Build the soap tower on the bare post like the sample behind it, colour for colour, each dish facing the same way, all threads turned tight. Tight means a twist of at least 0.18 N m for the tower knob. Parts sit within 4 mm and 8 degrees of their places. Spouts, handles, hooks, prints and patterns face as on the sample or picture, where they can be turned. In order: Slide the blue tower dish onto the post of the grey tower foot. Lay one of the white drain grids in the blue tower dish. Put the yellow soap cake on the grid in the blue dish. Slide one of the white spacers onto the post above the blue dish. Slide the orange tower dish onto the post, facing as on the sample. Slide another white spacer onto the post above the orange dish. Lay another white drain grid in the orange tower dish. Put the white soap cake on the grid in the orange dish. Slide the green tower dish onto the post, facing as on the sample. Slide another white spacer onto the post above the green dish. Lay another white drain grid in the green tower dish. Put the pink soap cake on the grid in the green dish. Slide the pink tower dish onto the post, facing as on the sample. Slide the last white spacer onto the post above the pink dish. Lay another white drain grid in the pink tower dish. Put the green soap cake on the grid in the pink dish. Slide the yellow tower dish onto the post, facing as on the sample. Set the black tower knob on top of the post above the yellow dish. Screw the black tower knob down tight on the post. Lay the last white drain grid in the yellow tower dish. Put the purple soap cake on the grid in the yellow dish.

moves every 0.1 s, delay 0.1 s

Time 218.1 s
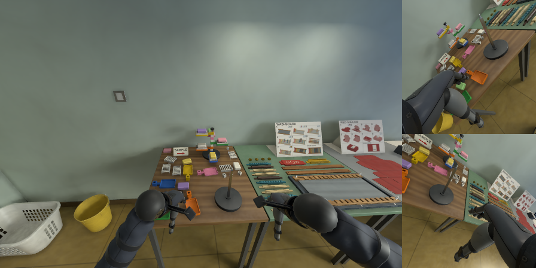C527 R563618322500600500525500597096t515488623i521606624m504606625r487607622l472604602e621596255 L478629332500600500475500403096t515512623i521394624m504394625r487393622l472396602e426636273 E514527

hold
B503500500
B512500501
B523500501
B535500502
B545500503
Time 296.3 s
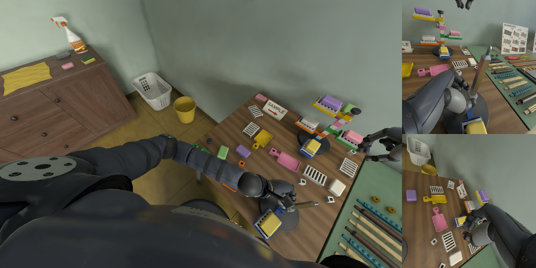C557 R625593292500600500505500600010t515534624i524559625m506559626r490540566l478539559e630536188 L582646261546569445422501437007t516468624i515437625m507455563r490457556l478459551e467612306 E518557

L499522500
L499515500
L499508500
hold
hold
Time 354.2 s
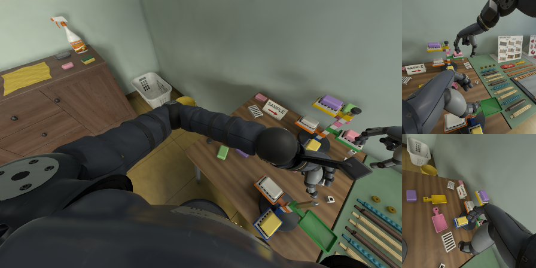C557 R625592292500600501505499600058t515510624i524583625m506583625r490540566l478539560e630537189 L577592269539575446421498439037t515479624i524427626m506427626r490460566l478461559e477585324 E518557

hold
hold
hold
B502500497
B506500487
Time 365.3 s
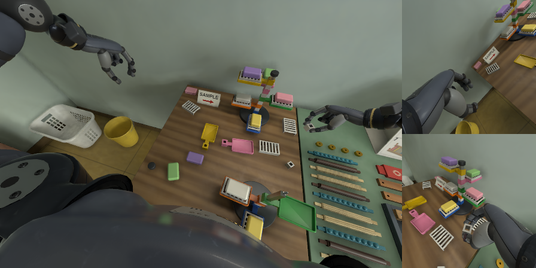C557 R603603320451587490479500598017t515532624i524563625m506564625r490543556l478542551e633577223 L435570354500600500445500416038t515479624i524427626m506427626r490460566l478461559e369546279 E518557

R467473453500478501500
R463473455500478500500
R459474458500478501500
R456474460499478501500e503492498
R455474461499478501500
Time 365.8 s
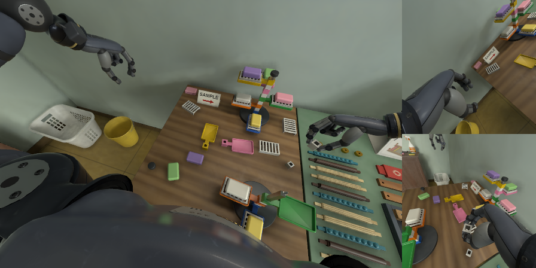C557 R585589295459587472443500582017t515532624i524563625m506564625r490543556l478542551e635571216 L435570354500600500445500416038t515479624i524427626m506427626r490460566l478461559e369546279 E518557

R455474462500479501500
R454474462500479501500
R455474462500479501500
R457476464499480501500
R463484469499483501500
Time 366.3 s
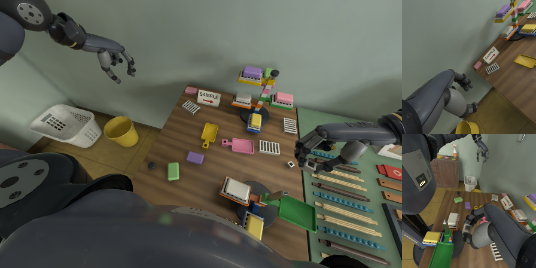C557 R559574272475587457414500551017t515532624i524563625m506564625r490543556l478542551e635572227 L435570354500600500445500416038t515479624i524427626m506427626r490460566l478461559e369546279 E518557

R472493476500487501500
R483505486500492501500
R492513493499496501500t502516495i498490497m500493497
R497510497t501513496i498492497m500494497
hold
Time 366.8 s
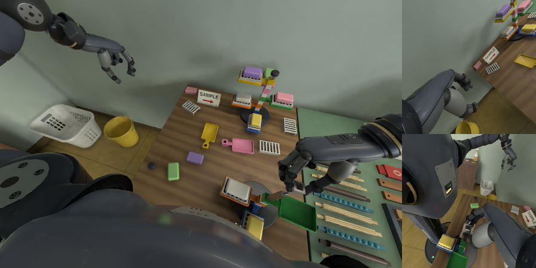C557 R551576265481586454408500539017t515531624i524563625m506564625r490543556l478542551e633576233 L435570354500600500445500416038t515479624i524427626m506427626r490460566l478461559e369546279 E518557

hold
R500500501i499492498m500495498
R500501500
R500503499501502500500
R500504498502504499500
